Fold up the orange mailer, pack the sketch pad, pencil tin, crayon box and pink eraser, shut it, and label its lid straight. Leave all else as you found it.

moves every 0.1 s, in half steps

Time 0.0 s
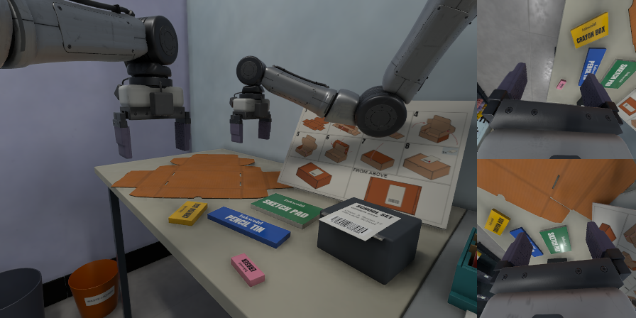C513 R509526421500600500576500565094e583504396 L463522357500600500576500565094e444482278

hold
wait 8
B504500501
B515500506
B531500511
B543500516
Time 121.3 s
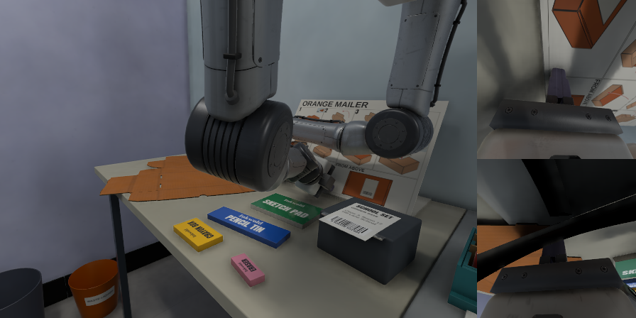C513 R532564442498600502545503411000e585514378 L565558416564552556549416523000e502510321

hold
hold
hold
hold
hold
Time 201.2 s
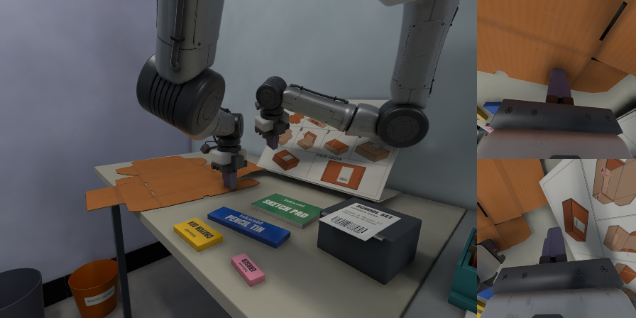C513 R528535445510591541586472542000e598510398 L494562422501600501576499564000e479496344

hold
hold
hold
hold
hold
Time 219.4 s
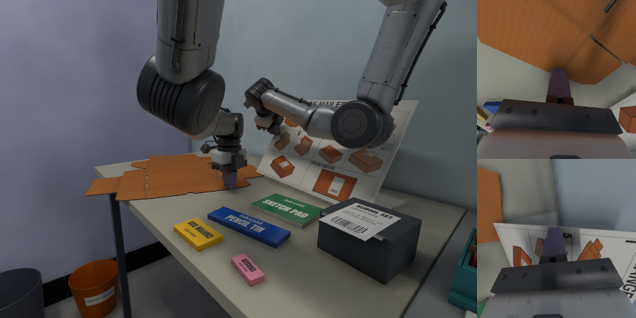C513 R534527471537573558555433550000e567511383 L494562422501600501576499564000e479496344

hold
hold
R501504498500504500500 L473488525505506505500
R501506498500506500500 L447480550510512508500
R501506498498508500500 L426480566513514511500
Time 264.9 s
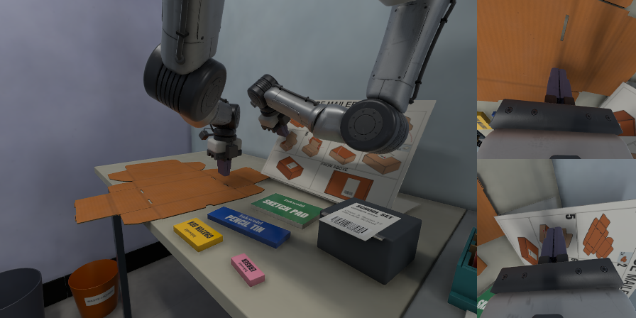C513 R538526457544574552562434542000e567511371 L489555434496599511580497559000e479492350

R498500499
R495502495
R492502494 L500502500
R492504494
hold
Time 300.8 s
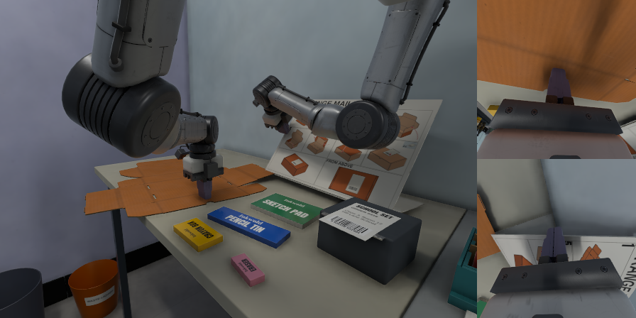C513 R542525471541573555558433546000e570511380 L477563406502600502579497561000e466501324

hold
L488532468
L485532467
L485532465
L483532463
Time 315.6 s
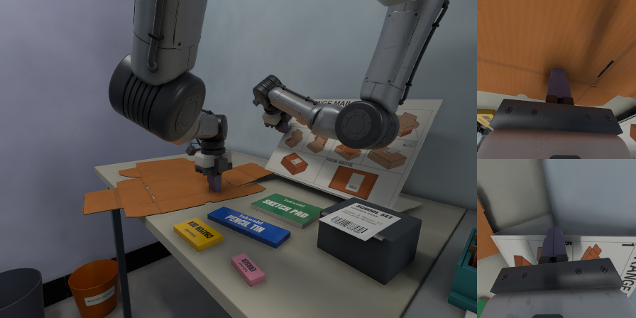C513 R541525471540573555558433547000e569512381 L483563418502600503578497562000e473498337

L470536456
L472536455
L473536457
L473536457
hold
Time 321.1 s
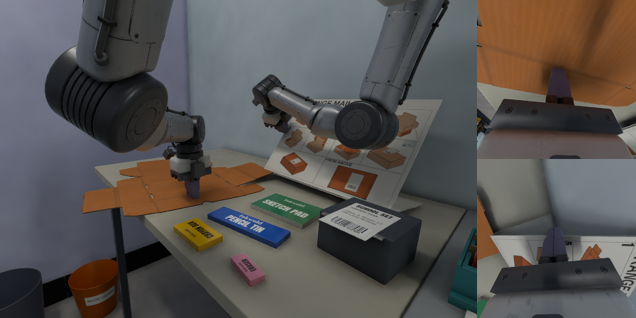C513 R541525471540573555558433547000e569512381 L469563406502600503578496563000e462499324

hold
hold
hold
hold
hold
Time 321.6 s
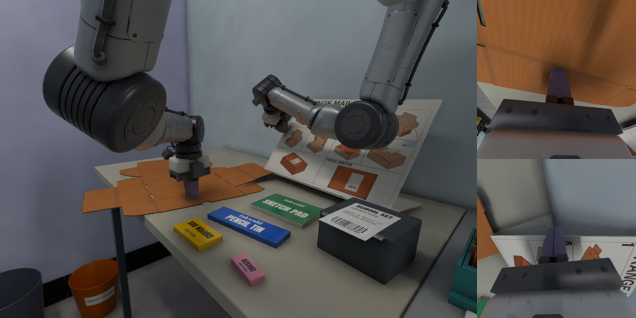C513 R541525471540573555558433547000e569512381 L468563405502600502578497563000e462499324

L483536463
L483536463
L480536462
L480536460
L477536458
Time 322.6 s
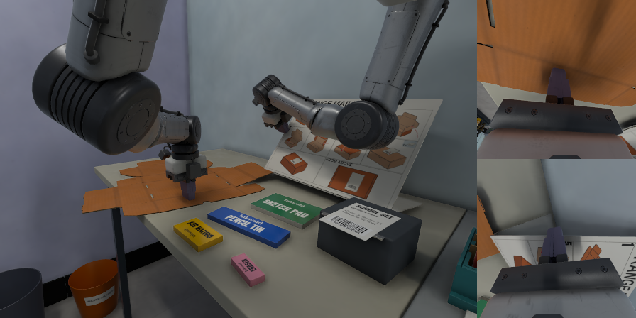C513 R541525471540573555558433547000e569512381 L467563404503600503578496563000e461499322

L472536455
L472536455
L472536455
L472536455
L472536453
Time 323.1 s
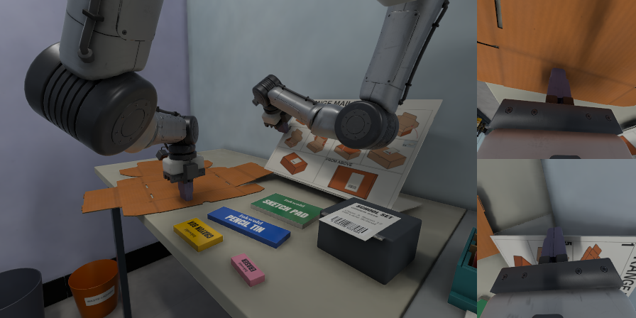C513 R541525471540574555558434547000e569512381 L465563402503600503578496563000e460499321

L472536453
L472536453
L472536453
L472536455
L474536455
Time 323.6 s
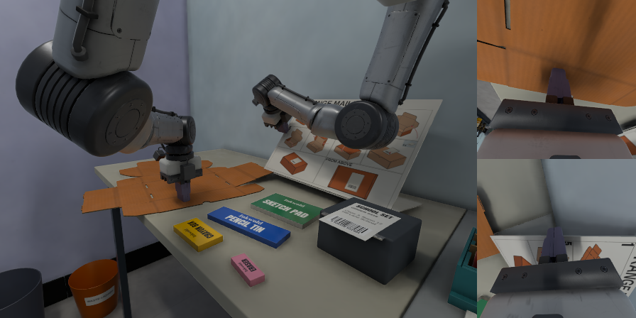C513 R541525471540574555558434547000e569512381 L464563401503600503578496563000e459499319

L472536455
L472536453
L472536453
L472536453
L472536453
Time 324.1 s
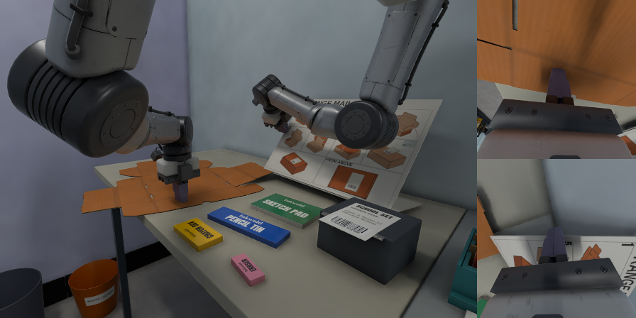C513 R541525471540574555558434547000e569512380 L462563400503600503578496563000e458499318

L472536453
L472536453
L472536453
L472536453
L472536453
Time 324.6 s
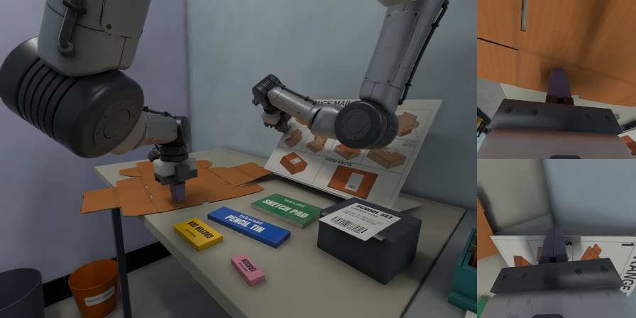C513 R541525471540574555558434547000e569512381 L461563398503600503578496563000e457499316

L472536453
L472536453
L472536453
L472536453
L472536453
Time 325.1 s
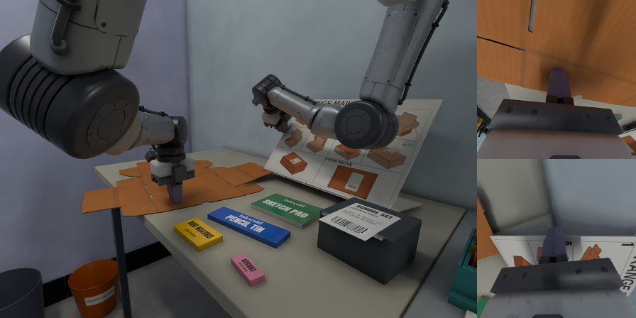C513 R541524471540574555558434547000e569512381 L460563397503600503578496563000e457499315

L472536453
L472536453
L472536453
L474536453
L474536453
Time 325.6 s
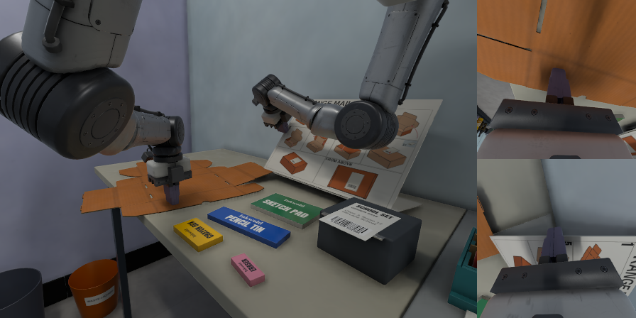C513 R541524471540574555558434547000e569512381 L458563396503600503578496563000e456499314

hold
hold
hold
L482536461
hold
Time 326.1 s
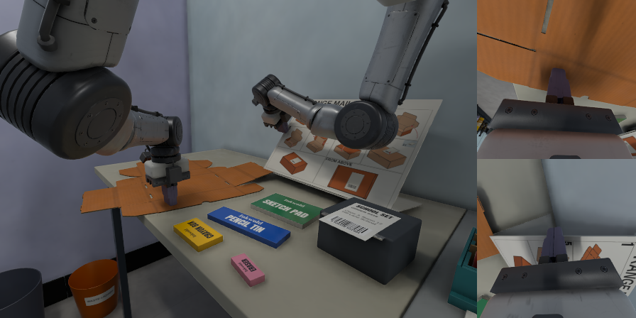C513 R541524470540574555558433547000e569512381 L457563395502600503578496563000e455498313

hold
hold
L482536461
L482536459
L479536458
L479536456
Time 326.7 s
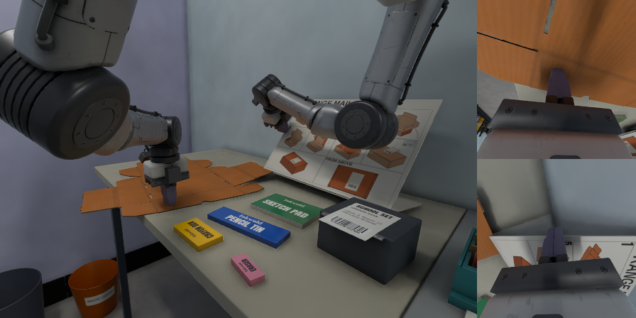C513 R541524471540573555558433547000e569512381 L456563394503600503578496563000e455498313

L477536456
L477536456
L476536454
L476536454
L476536454
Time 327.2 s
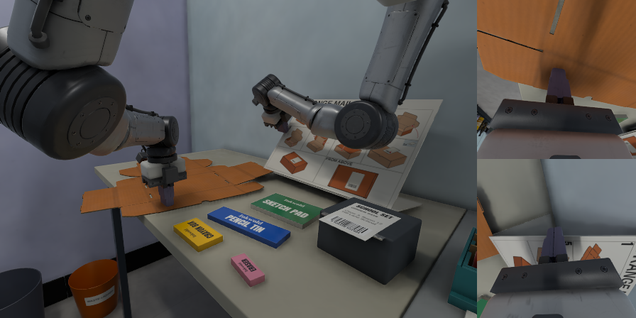C513 R541524471540573555558433546000e569512381 L455563393503600502577496563000e454498311

L476536454
L476536454
L476536454
hold
L479536458
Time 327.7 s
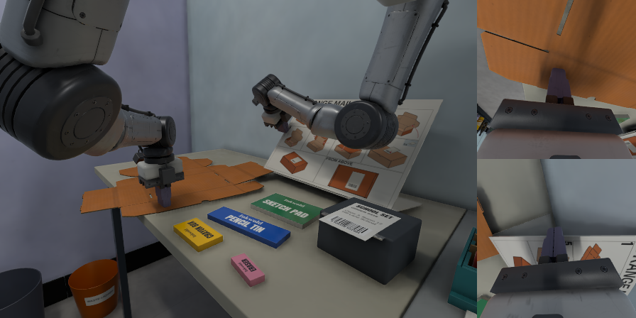C513 R541524471541573555558433546000e569512381 L454563392503600502577496563000e454498310

hold
hold
hold
hold
hold
hold
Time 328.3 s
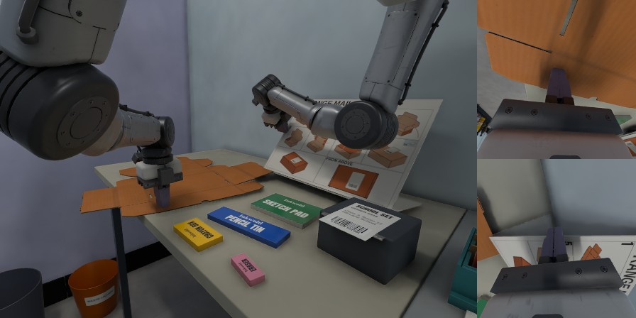C513 R541524471540573555558433546000e569512381 L453563391502600503578496563000e453498310

hold
hold
hold
hold
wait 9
L494524477
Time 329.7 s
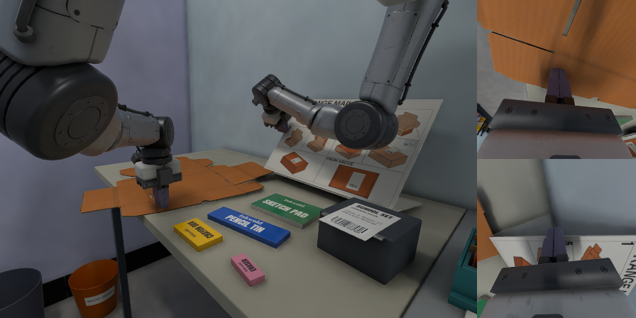C513 R541524470541573555558433546000e569512381 L453563391502600502578497563000e453498310

L499508488
L514488513497502505500e499494521
L534468545501502506500e506492542
L554468583505502505500e524492570
L564486599
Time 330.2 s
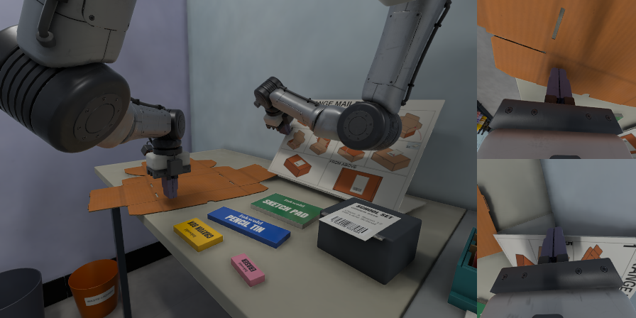C513 R543526471541573555558433547000e570512381 L458558399499600502578500562000e455497318

L569500604503502503500
L570500606503502505500
L569500604505500505500
L569504602505500503500
L562520592505502503500
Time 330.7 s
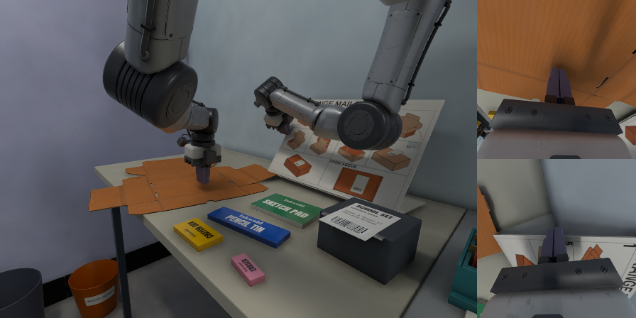C513 R543526471541573555558433547000e570512381 L475558426496600505579500562000e471492345

L551534578
L534538543502500501500
L515532511
L505532486500500500500
L502538477498500499500
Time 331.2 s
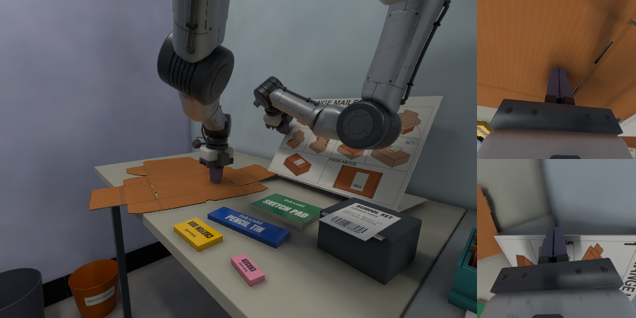C513 R542526471541573555558433547000e571511381 L482563437495600506579500561000e483485358

L499538469495500497500
L493538463495498495500
L490540459492498494500
L487540458490498494500
L488538460
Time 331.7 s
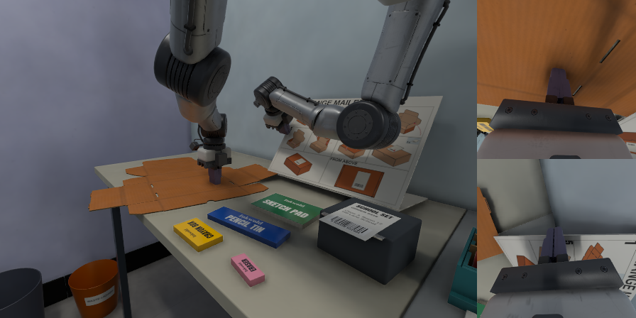C513 R542526471541573555558433546000e570512381 L481563435500600502579498561000e481486357

L486538460
L486538460
L486538462
L486538462497500503500
L486538462
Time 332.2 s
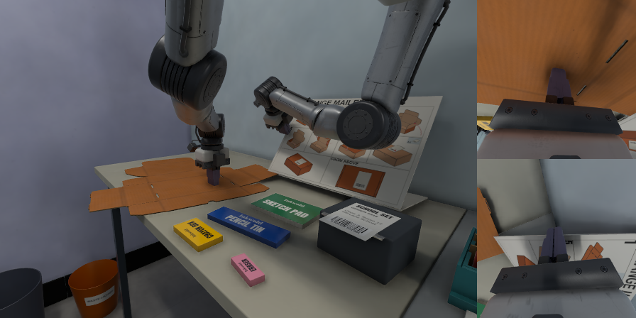C513 R542526471541573555558433546000e570512381 L480563433501600501579498561000e480488355

L486538460
L486538462
L486538462
L486538462
L486538462
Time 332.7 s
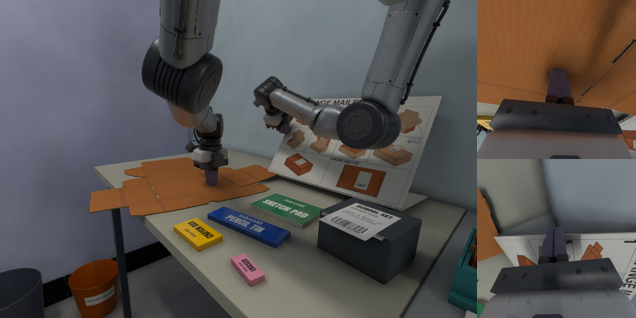C513 R542526471541573555558433546000e570512381 L479563430501600501579499561000e478489352

L486538462
L488538462
L486538462
L486538462
L486538462e487510483
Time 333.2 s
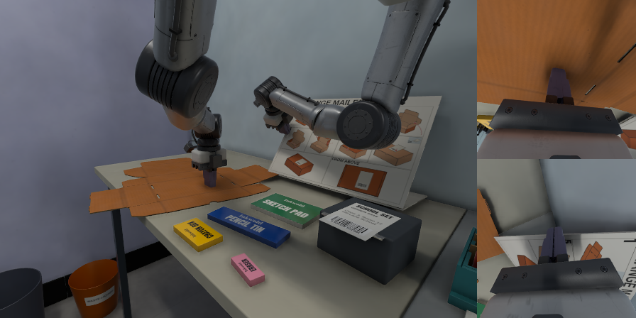C513 R542526471541573555558433546000e570512381 L478563428501600501579499561000e476491350

L486538462
L486538462
L486538462
L486538462
L486538462
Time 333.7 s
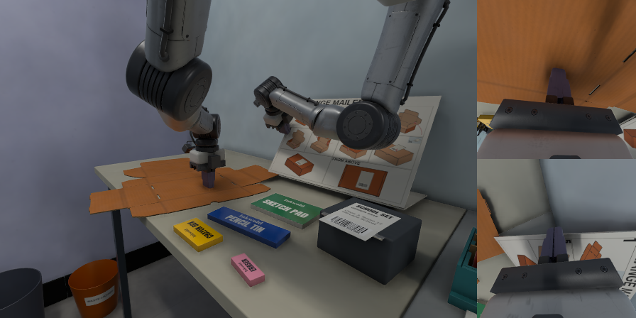C513 R542525471541573555558433546000e570512381 L477563427501600501579499561000e474491348

L486538462
L486538462
L488538460
L488538460
L488538460
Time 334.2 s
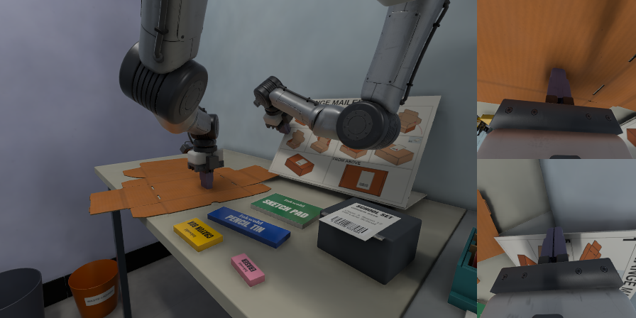C513 R542525471541573555558433546000e570512381 L476563425501600501579498561000e472492345

L486538460
L488538462
L488538462
L488538462
L486538462
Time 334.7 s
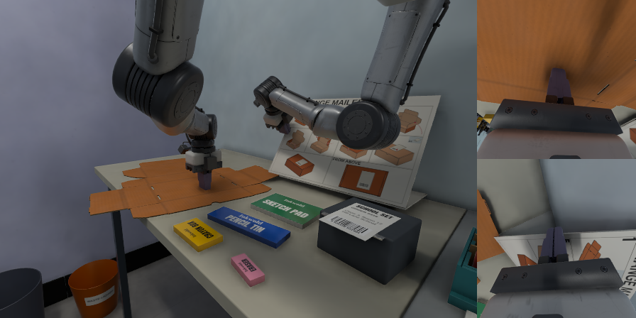C513 R542525471541573555558433546000e570512381 L475563423501600501579499561000e471493343

L486538462
hold
hold
hold
hold
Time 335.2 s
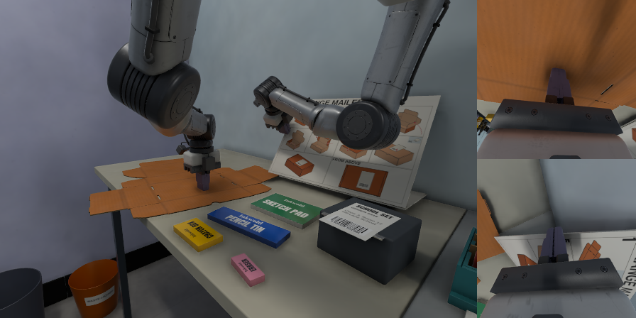C513 R542525471541573555558433546000e570512381 L474563422501600501579499561000e470494342

hold
hold
hold
hold
hold
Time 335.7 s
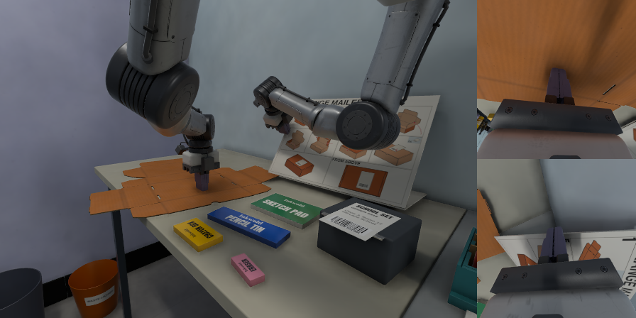C513 R542525471541573555558433546000e570512381 L473563421500600500579499561000e470494342

hold
hold
hold
hold
R505502497500500500500 L507502496
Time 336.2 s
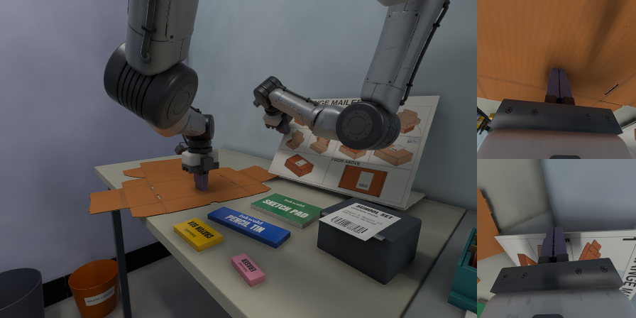C513 R542526471541573555558433546000e570512381 L473563420500600500579500561000e470494342

L507502496
L506504499
hold
hold
hold
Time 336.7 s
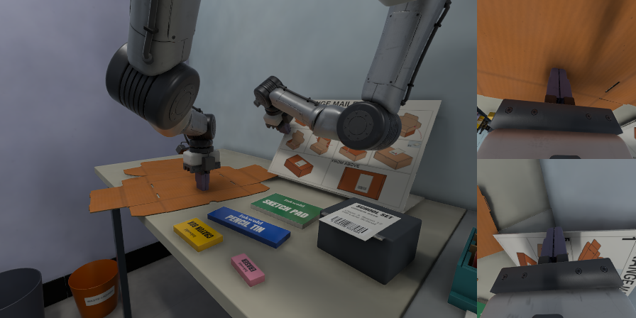C513 R543525471541573555558433546000e570512381 L474563420500600500579500561000e470494342

hold
hold
hold
L497506497
L496504493
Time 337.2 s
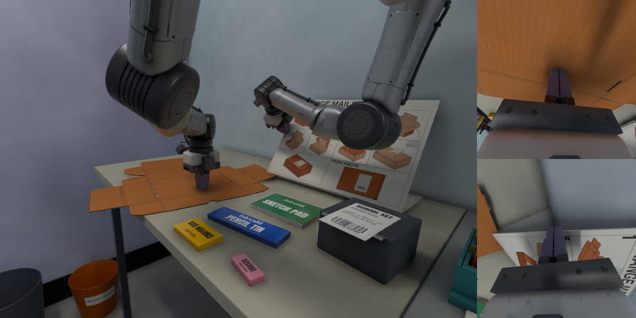C513 R543525471541573555558433546000e570512381 L473563420500600500579500561000e470494342

L494504491
L494504491
L494504491
L494504493
L494504493
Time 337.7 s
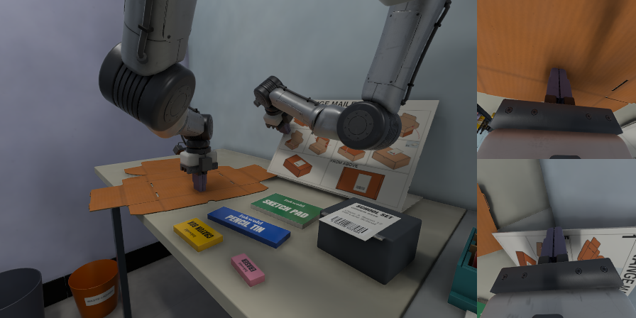C513 R543525471541573555558433546000e570512381 L472563419500600500579500561000e468494340

L494504493
L494504493
L494504491
L494504491
L494504493
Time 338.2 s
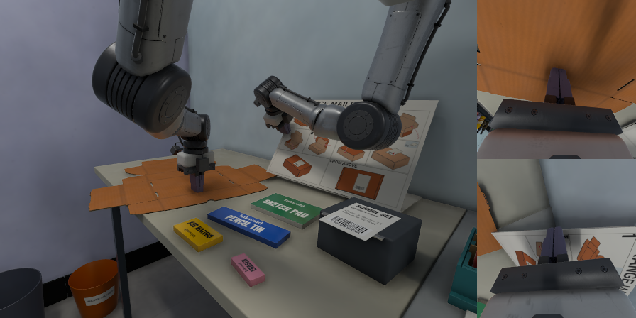C513 R543525471541573555558433546000e570512381 L470563417500600500579500561000e467495338

L494504493
L494504493
L494504493500500498500
L494504493
L494504493
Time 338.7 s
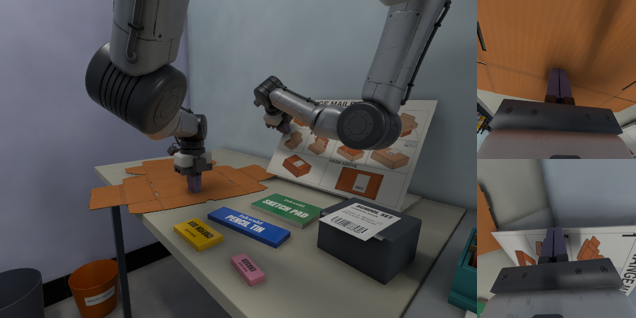C513 R542525471541573555558433546000e570512381 L468563416501600500579499561000e466495337

L494504493
L494504491
L494504493
L494504493
L494504493
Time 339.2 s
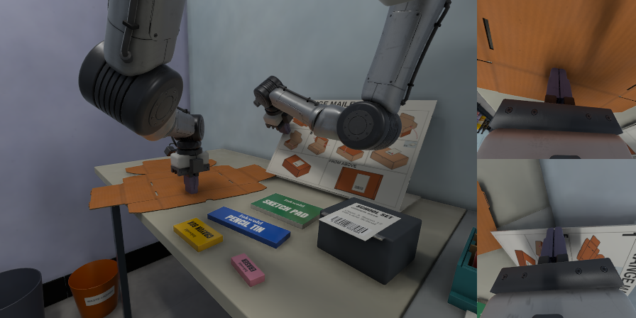C513 R542525471541573555558433546000e570512381 L466563414500600500579500561000e465495335

L494504493
L496504493
L496504493
L494504493
L494504493
